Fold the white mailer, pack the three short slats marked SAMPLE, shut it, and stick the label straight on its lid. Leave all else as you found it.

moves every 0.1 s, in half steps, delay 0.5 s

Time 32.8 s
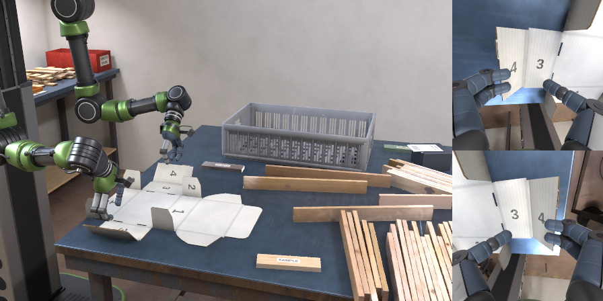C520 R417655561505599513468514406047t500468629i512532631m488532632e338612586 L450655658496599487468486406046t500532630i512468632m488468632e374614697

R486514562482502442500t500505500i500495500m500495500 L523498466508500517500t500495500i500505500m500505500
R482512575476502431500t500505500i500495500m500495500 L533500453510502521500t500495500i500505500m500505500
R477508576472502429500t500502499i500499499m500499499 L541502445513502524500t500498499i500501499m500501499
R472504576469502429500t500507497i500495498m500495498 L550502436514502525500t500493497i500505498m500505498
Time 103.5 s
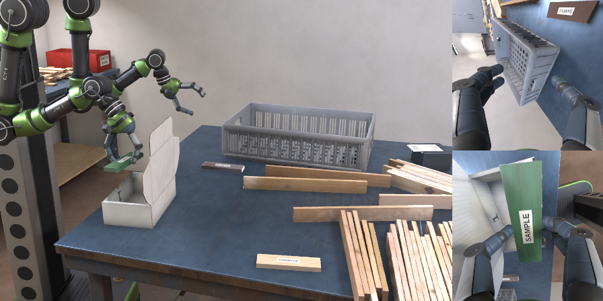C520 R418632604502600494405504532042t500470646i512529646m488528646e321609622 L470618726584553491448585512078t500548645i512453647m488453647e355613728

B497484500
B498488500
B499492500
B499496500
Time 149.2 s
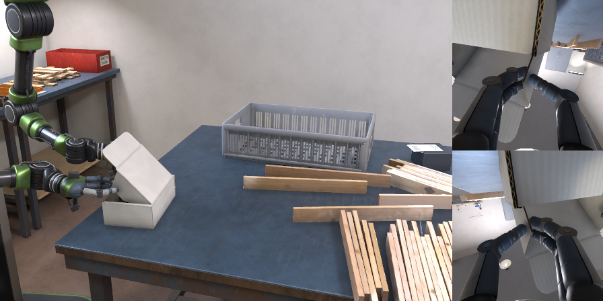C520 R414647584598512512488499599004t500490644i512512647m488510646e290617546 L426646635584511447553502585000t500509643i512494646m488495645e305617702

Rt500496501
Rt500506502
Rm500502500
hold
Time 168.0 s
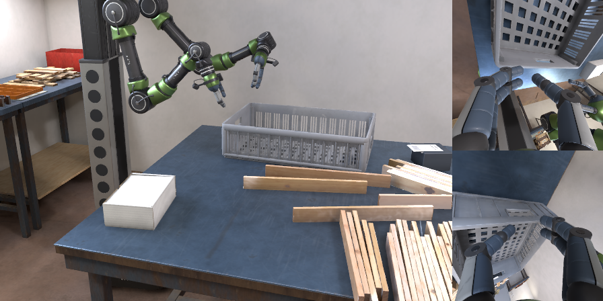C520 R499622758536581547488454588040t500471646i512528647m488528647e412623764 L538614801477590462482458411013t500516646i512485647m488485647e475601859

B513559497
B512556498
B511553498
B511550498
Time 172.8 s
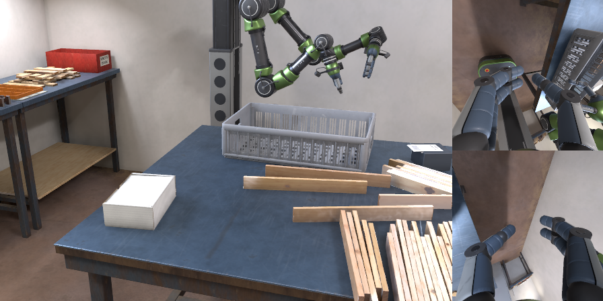C520 R640622810541581542499454589040t500471646i512528647m488528647e553623831 L683614847472590466471458414013t500516646i512485647m488485647e627601918

B532499497
B527499497
B523500497
B519500497
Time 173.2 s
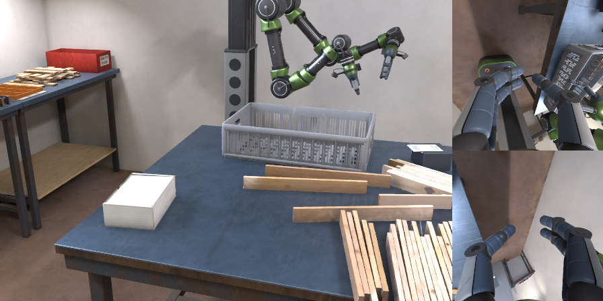C520 R657622802542581542500454589040t500471646i512528647m488528647e572623824 L702614839472590466470458414013t500516646i512485647m488485647e647601909

B514500498
B509500499
B505500500
R496498501500500500500
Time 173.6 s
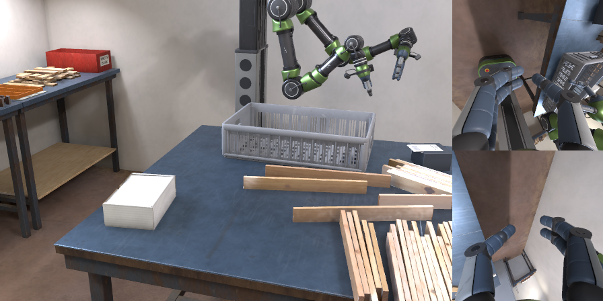C520 R669622796542581541501454589040t500471646i512528647m488528647e584623819 L714614832471590466469458415013t500516646i512485647m488485647e661601903

hold
R499498501
hold
hold
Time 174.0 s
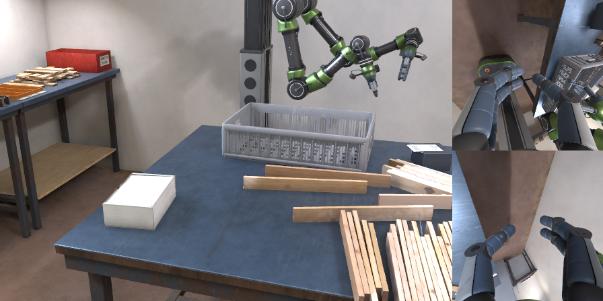C520 R674622794543581541502454589040t500471646i512528647m488528647e590623817 L719614830471590467469458415013t500516646i512485647m488485647e667601901

hold
hold
hold
R494496458507520496500
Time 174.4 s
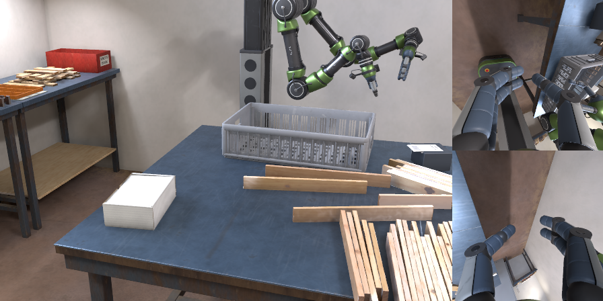C520 R674621794543581541502454589040t500471646i512528647m488528647e591623816 L718614830471590466469458415013t500516646i512485647m488485647e667601901

R493494414516540493500
R494496381518552493500
R496502374520554494500
R499510374518552499500
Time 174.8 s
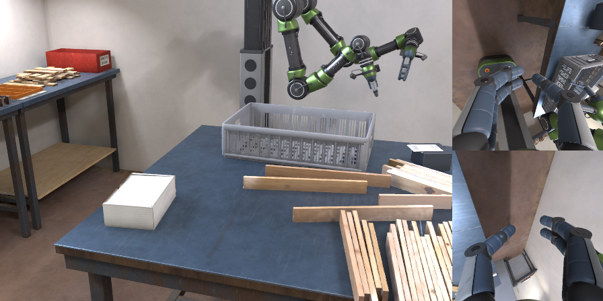C520 R674622794543581541502454589040t500471646i512528647m488528647e591623816 L719614830471590466469458415013t500516646i512485647m488485647e667601901

R499514374518550501500
R500518376517548503500
R500522378518548504500
R500526378518548504500
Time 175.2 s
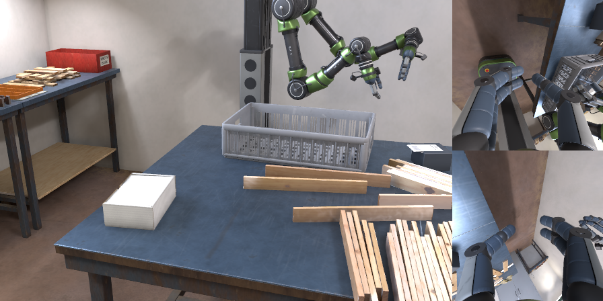C520 R674621779554576537520446582040t500471646i512528647m488528647e591623813 L719614830471590466469458415013t500516646i512485647m488485647e667601901

R500528378520548506500
R499532380518548504500
R500534381516548504500
R500538384514550503500
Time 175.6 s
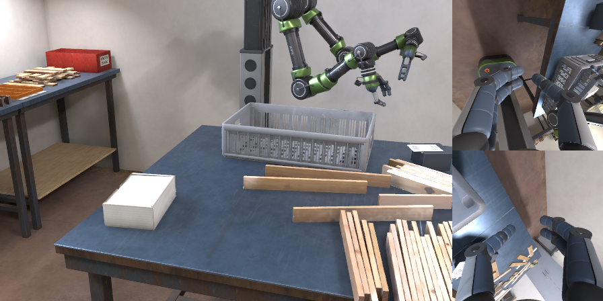C520 R674624756564572528543437565040t500471646i512528647m488528647e595621804 L719614830471590466469458415013t500516646i512485647m488485647e667601901

R500540384513550501500
R500546387516552501500
R502550388516554501500
R502554391516556501500
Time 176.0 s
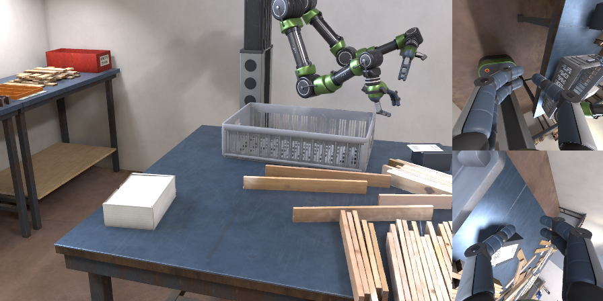C520 R675630731569571516562432538040t500471646i512528647m488528647e600615791 L719614830471590466469458415013t500516646i512485647m488485647e667601901

R502552400514554503500
R500536432510538501500
R499516467
hold
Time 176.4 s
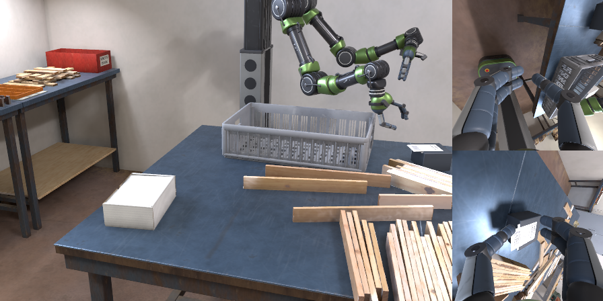C520 R675639709571571501570430510040t500471646i512528647m488528647e603609781 L719614830471590466469458415013t500516646i512485647m488485647e667601901

hold
hold
hold
hold
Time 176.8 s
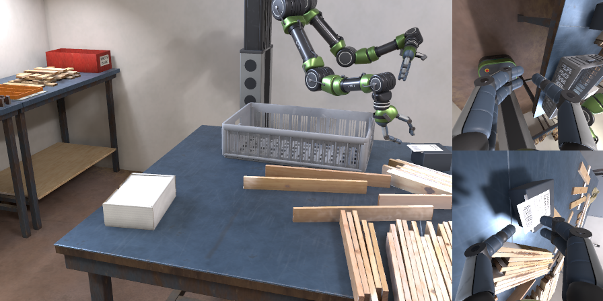C520 R675646695569572489571431487040t500471646i512528647m488528647e605604773 L719614830471590467469458415013t500516646i512485647m488485647e667601901

R500498503
R501496504
hold
hold
hold
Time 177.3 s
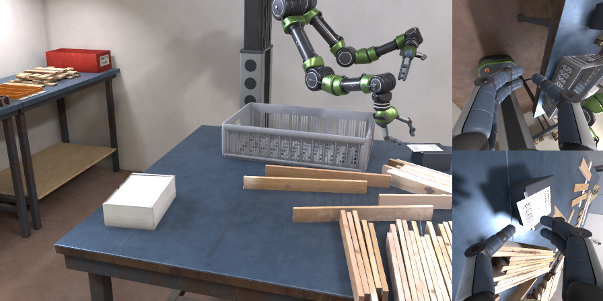C520 R675646695568572488571430487040t500471646i512528647m488528647e605604773 L719614830471590467469458415013t500516646i512485647m488485647e667601901

R510518501t500504500i500495500m500495500
R521536499t500505500i500494500m500494500
R531548497t500505500i500494500m500494500
R531544497t500505500i500494500m500494500
R527530499t500505500i500494500m500494500
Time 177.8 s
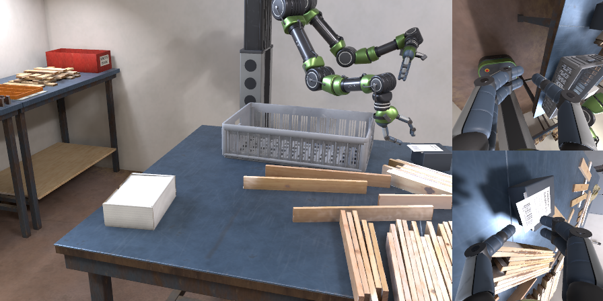C520 R675646695568572488571430487040t500471646i512528647m488528647e605604773 L719614830471590466469458415013t500516646i512485647m488485647e667601901

R518518499t500505500i500494500m500494500
R510506501t500505500i500494500m500494500
R504498501t500505500i500494500m500494500
R500494503t500505500i500494500m500494500
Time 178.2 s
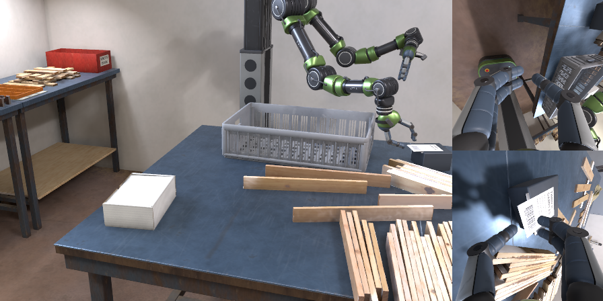C520 R679652694569572488571430487031t500475646i512523647m488523647e607602772 L719614830471590466469458415013t500516646i512485647m488485647e667601901

R499492501t500505500i500494500m500494500
R497492503t500505500i500494499m500494499
R497492503t500505500i500494499m500494499
R499492504t500506499i500498499m500499499
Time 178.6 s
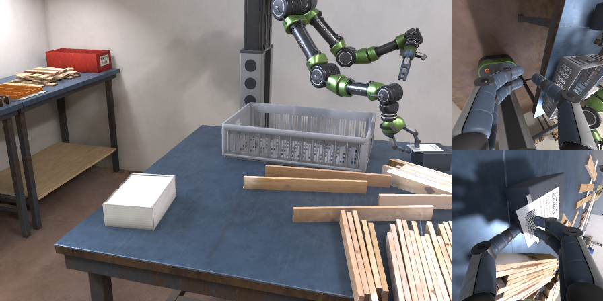C520 R683656693569572488571430487019t500481646i512517647m488517647e609600771 L719614830471590466469458415013t500516646i512485647m488485647e667601901

R500494503t500506500
Rt500502499i500498499m500498499
R500494503t500503498i500495498m500494498
R500488503t500506497i500492497m500491497
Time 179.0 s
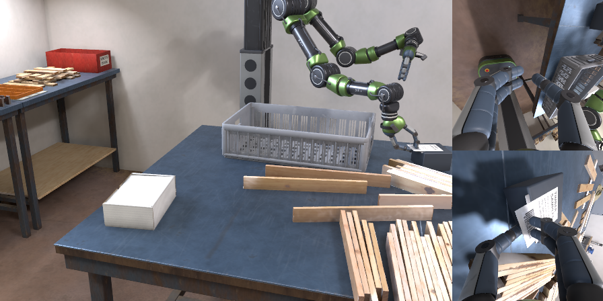C520 R683656693568572488571430487008t500486646i512511647m488511647e610600771 L719614830471590467469458415013t500516646i512485647m488485647e667601901

R497480503t500507497i500492497m500491497
R493470504t500507497
R490458504
R487438504
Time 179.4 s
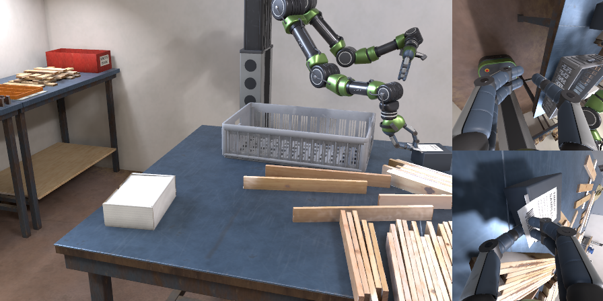C520 R683655694568572488571431487003t500490646i512510647m488511647e609600771 L719614830471590467469458415013t500516646i512485647m488485647e667601901

R487416504
R487388504
R486370511500498500500 L500500506
R491398548500482494500 L497500520499496499500
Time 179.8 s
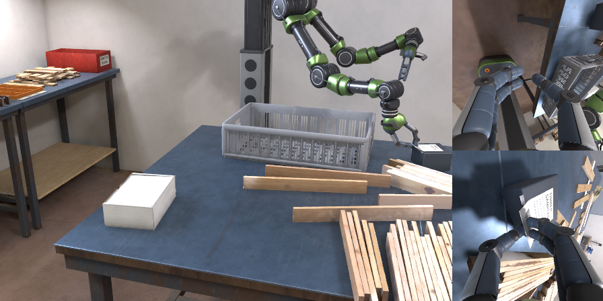C520 R683652694569572488571430487000t500491645i512507646m488508646e609600771 L719614830471590466469458415013t500516646i512485647m488485647e667601901

R498444589500464489500 L493502538499492499500
R503482619499450484500 L490504552497490500500
R506492630497448480500 L489502557497490500500
R506494633496448479500 L489504557497490500500
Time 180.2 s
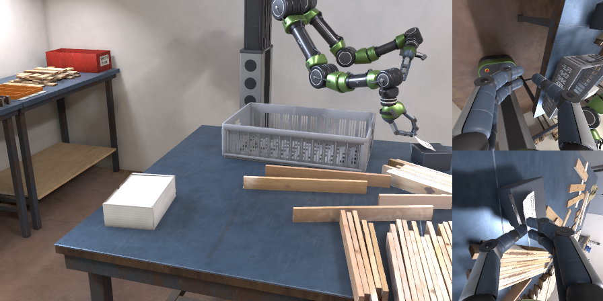C520 R680636694568572488571430487000t500492644i512506646m488506646e609600770 L719614830471590467469458415013t500516646i512485647m488485647e667601901

R506494630496452479500 L490504555499492499500
R507494629494454480500 L491504554499492499500
R507494629496456482500 L491504554499492499500
R508494630497458483500 L491504554499490499500
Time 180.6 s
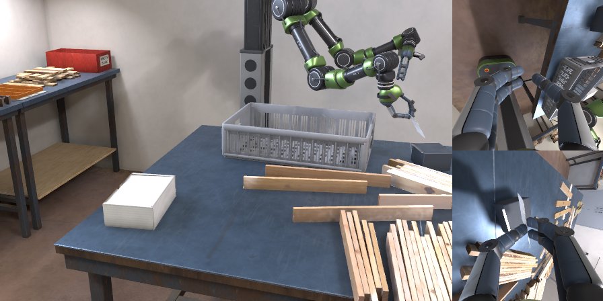C520 R680626706573568500568427499000t500492644i512506646m488506646e607604775 L718615835473590465472458414013t500516646i512485647m488485647e665604904

R508492630499458484500 L490504555499492499500
R508492630500458486500 L490504555499492499500
R507492629500458486500 L491504554499492499500
R507494629501460487500 L491504554500492500500
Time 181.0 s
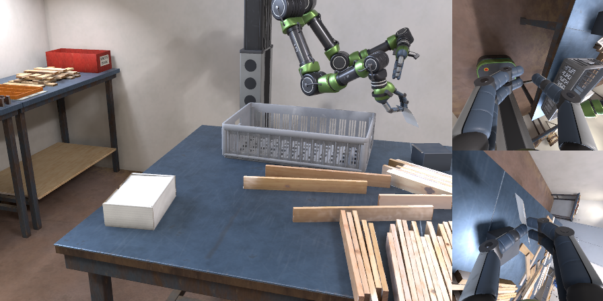C520 R682625733578558523554419523000t500492644i512506646m488506646e601614789 L716616845476589462477456413013t500516646i512485647m488485647e659609911

R507494629501460487500 L491504554500492500500
R508492630503460489500 L491504554499492499500
R510492629501458490500 L491504554499492499500
R510492629501458490500 L490504552499492499500
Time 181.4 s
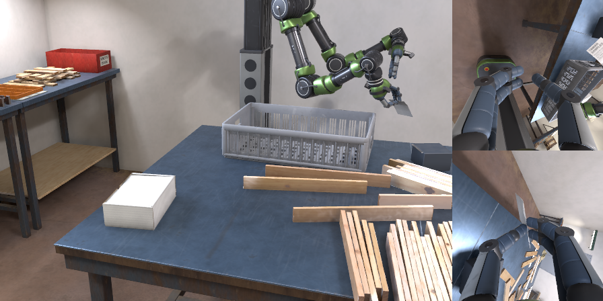C520 R684623756575551542538415536000t500492644i512506646m488506646e598618799 L715617855479589460481456412013t500516646i512485647m488485647e655613916

R508494627501458490500 L490504552499492499500
R507494629503456492500 L490504552499492499500
R508494627501456493500 L490504552499492499500
R510492629501454493500 L491504554500492500500
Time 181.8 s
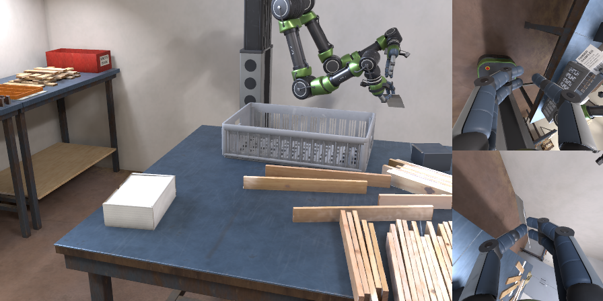C520 R685623777567546558524413542000t500492644i512506646m488506646e596621805 L714617863481589458485455412013t500516646i512485647m488485647e652615920

R510492629503452494500 L491504554501492499500
R510492629503450494500 L490504552500490497500
R510494629503450494500 L490504552500490497500
R510494629501446493500 L490504552499490499500
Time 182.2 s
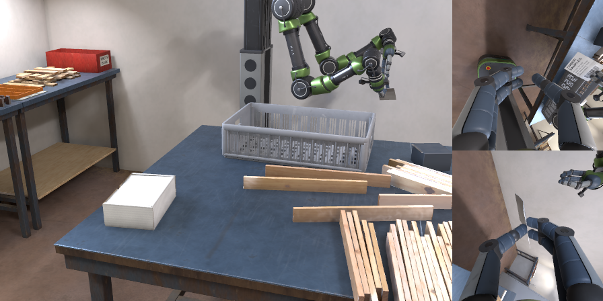C520 R687621803550542576505411546000t500492644i512506646m488506646e596622811 L713618874485589456490454412013t500516646i512485647m488485647e647618925

R511492622501448493500 L491504548499490499500
R507494583500462494500 L493502533
R501496541 L496500516
R499498510
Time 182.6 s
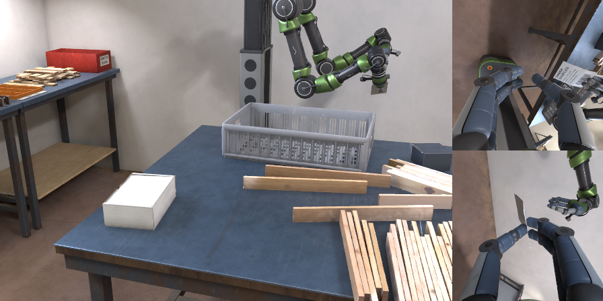C520 R689620824530540586491411545000t500492644i512506646m488506646e599621814 L712619882488589455493455411013t500516646i512485647m488485647e644619927

R497498500t500504499i500494498
hold
hold
hold
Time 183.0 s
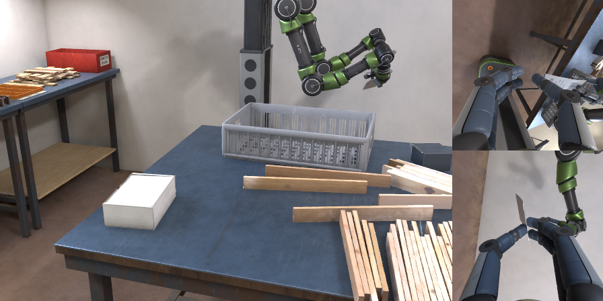C520 R690619845504539592475411539000t500492644i512506646m488506646e607619817 L711620890491588454498454411013t500516646i512485647m488485647e640620930

hold
R497500497
hold
hold
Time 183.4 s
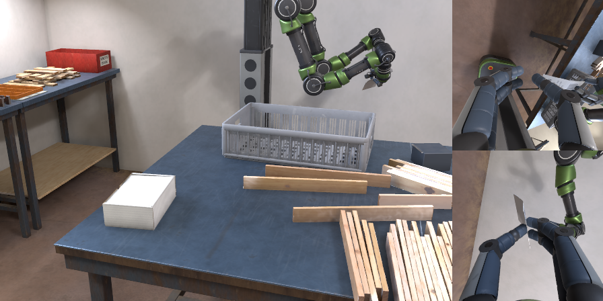C520 R690619846502539592473412538000t500492645i512505646m488506646e608619818 L711620891491588454498454411013t500516646i512485647m488485647e640621930

hold
hold
B498500500
B492501500
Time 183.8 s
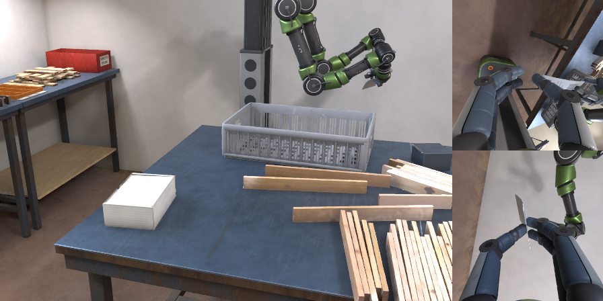C520 R690619846502539592473412538000t500492645i512505646m488506646e608619818 L711620891491588454498454411013t500516646i512485647m488485647e640621930

L496498501 B483502499
R493496501500500500500 B474503499
B465504499
B457505499
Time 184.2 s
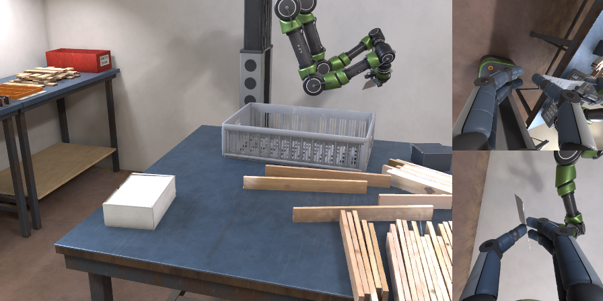C520 R690620846502539592473412538000t500492645i512505646m488506646e608619818 L711620891491588454498454411013t500516646i512485647m488485647e640621930

B451506498
B446506498
B441506497
B437507497
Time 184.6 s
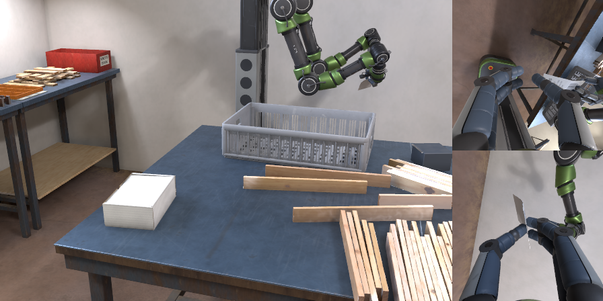C520 R683620849502539592474411538000t500492645i512505646m488506646e601619821 L703620894491588454498454411013t500516646i512485647m488485647e634621933

B434508498
B432508498
B431508497
B432508497
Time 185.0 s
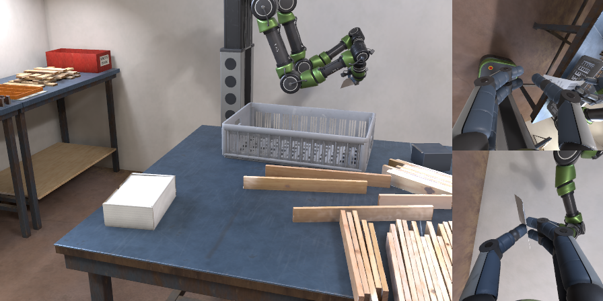C520 R659620860503539592474411538000t500492645i512505646m488506646e576619832 L680620905491588454498454411013t500516646i512485647m488485647e609621944

B435507498
B438507498
B442507498
B447506498
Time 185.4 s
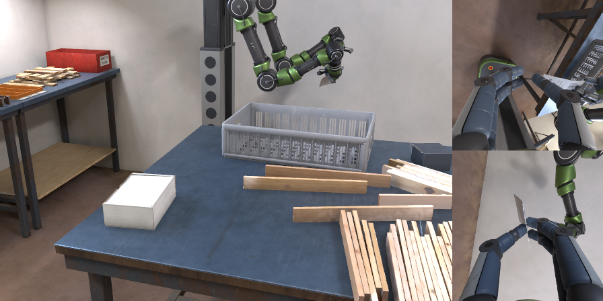C520 R635619871504539592474411539000t500492645i512505646m488506646e556619842 L656620915491588454497454411013t500516646i512485647m488485647e589621954

B453505498
B460505498
R499500499 B468504499
B476502499
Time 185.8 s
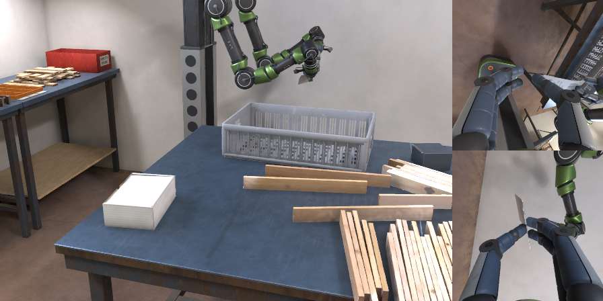C520 R606619884504539592474411539000t500492645i512505646m488506646e523619858 L628620929490588454496454411013t500516646i512485647m488485647e558620969

B485501500
B493501500
B496496499
B491488497
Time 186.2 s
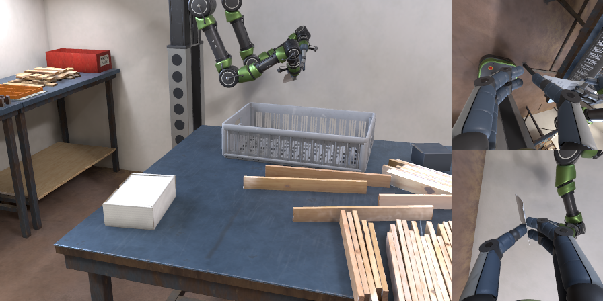C520 R591619891505539592475412539000t500492645i512505646m488506646e510619864 L612620936490588454496454411013t500516646i512485647m488485647e545620976

B482480496
B474472495
B468464494
B463458492
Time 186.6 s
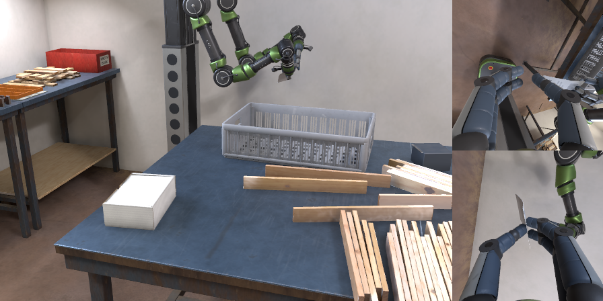C520 R586619894505539592475411539000t500492645i512505646m488506646e503619868 L607620938490588454496454411013t500516646i512485647m488485647e538620979

B460455491
B458453491
B458452491
B458453491
